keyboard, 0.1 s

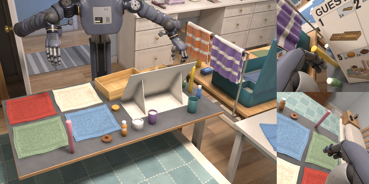R -418 711 1457, 0 100 0, 23 0 -97, 96, tips 15 -12 123, 21 106 124, 4 106 125, -13 107 122, -28 104 102. L 274 805 1676, 0 100 0, -75 0 66, 48, tips 15 -16 124, 24 -78 125, 6 -78 125, -10 -40 66, -22 -39 60. Base. Camera 1004, 2 53 85, 100 -3 0

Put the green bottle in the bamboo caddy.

L> d11 f11 w1 q1
